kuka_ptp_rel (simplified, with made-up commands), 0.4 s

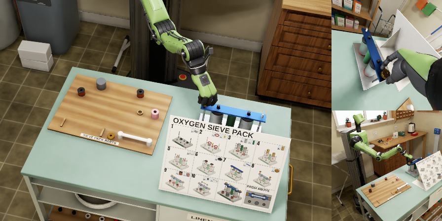R joints 52 -6 69 -85 -6, 712 -89 154, 0 0 -100, 99 16 0, 7, tips -2 31 125, 32 62 126, 7 45 70, -10 42 62. Torso joints 706. Base. Camera 1708 -687 1500, -58 25 -78, 35 94 4

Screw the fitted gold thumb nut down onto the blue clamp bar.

GRIP(0.0)
SET_thumb({thumb_x 9.7, thumb_y 5.6, thumb_z -1.0})
SET_index({index_x -5.9, index_y -7.7, index_z -2.8})
